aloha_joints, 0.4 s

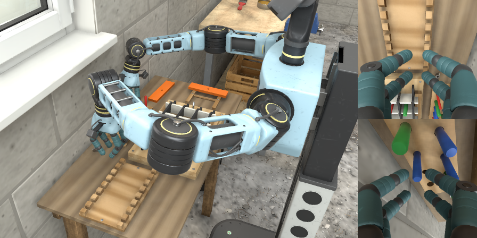R joints 83 15 -86 54 -88 72 59, 621 -47 55, 11 28 -95, -93 36 0, 21, tips 19 -19 131, 19 19 131, -19 18 131, -19 -18 131. L joints 114 59 -112 100 -78 86 38, 483 290 139, 0 -1 -100, 100 0 0, 13, tips 19 15 131, 19 -15 131, -19 -15 131, -19 14 131. Torso joints 665. Base. Camera 38 969 836, 27 -76 -59, -93 -36 4
[1.989, 1.029, -1.958, 1.747, -1.364, 1.508, 0.667, 0.12, 0.019, 0.015, 0.131, 0.019, -0.015, 0.131, -0.019, -0.015, 0.131, -0.019, 0.014, 0.131, 1.444, 0.254, -1.505, 0.934, -1.532, 1.263, 1.021, 0.19, 0.019, -0.019, 0.131, 0.019, 0.019, 0.131, -0.019, 0.018, 0.131, -0.019, -0.018, 0.131, 0.665, 0.000, 0.000, 0.000]

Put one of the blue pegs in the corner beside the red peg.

[1.989, 1.029, -1.958, 1.747, -1.364, 1.508, 0.667, 0.11, 0.019, 0.015, 0.131, 0.019, -0.015, 0.131, -0.019, -0.016, 0.131, -0.019, 0.015, 0.131, 1.444, 0.256, -1.505, 0.936, -1.533, 1.261, 1.023, 0.12, 0.019, -0.015, 0.131, 0.019, 0.015, 0.131, -0.019, 0.013, 0.131, -0.019, -0.013, 0.131, 0.665, 0.000, 0.000, 0.000]
